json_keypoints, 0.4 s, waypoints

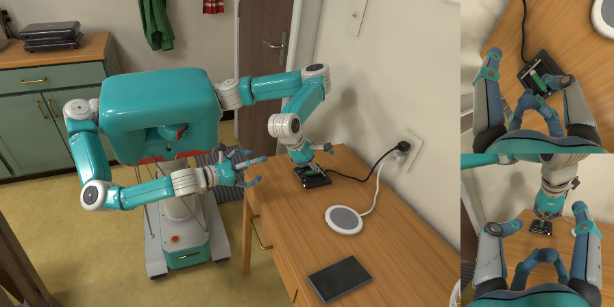R 435 242 111, -15 99 -7, 78 8 -62, 64, tips 0 -38 124, 72 0 123, 0 39 124, 17 0 79. L 441 442 71, -3 57 -82, 100 1 -3, 24, tips 0 19 124, 73 0 123, 0 -19 124, 17 0 79. Camera 1016 16 644, -76 20 -62, 26 96 -1
{"right": {"points": [453.2, 124.2, 119.7, 401.9, 239.2, 136.8, 467.4, 245.7, 85.2], "thumb": [0.0, -38.1, 123.6], "index": [72.4, 0.0, 123.3], "middle": [0.0, 38.9, 123.7], "ring": [17.2, 0.0, 79.2]}, "left": {"points": [444.7, 373.9, 169.3, 463.4, 442.2, 69.9, 419.1, 441.8, 71.2], "thumb": [0.0, 18.5, 123.6], "index": [72.8, 0.0, 123.1], "middle": [0.0, -19.1, 123.8], "ring": [17.2, 0.0, 79.2]}}

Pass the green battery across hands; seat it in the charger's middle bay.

{"right": {"points": [453.4, 123.8, 119.7, 402.3, 238.8, 137.3, 467.3, 245.4, 85.6], "thumb": [0.0, -38.6, 123.5], "middle": [0.0, 39.1, 123.7], "ring": [17.2, 0.0, 79.6]}, "left": {"points": [445.2, 369.7, 179.8, 471.3, 437.7, 79.9, 411.7, 437.1, 81.7], "thumb": [0.0, 29.5, 123.5], "index": [48.8, 0.0, 127.1], "middle": [0.0, -30.9, 122.9], "ring": [8.2, 0.0, 98.2]}}
